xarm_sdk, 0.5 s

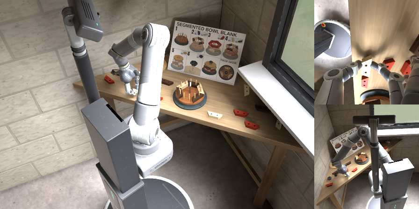R 275 411 38, 15 -18 -97, 85 53 3, 20, tips 0 -24 175, 30 118 162, 0 20 177, -30 118 162. Base. Camera -348 -732 1355, 37 55 -75, 79 -61 -6
arm.set_servo_cartesian([275.2, 411.3, 38.0, 178.1, 13.2, 121.5])
arm.set_gripper_position(113)
arm.move_thumb(0.0, -23.7, 175.1)
arm.move_index(30.3, 118.4, 161.9)
arm.move_middle(0.0, 19.8, 177.2)
arm.move_ring(-30.3, 118.2, 162.2)
base.move(0.0, 0.0, 0.0)

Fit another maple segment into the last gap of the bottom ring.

arm.set_servo_cartesian([305.7, 366.7, 102.0, 177.7, 12.8, 90.8])
arm.set_gripper_position(32)
arm.move_thumb(0.0, -6.0, 168.3)
arm.move_index(30.3, 103.3, 171.9)
arm.move_middle(0.0, -6.9, 165.5)
arm.move_ring(-30.3, 103.1, 172.3)
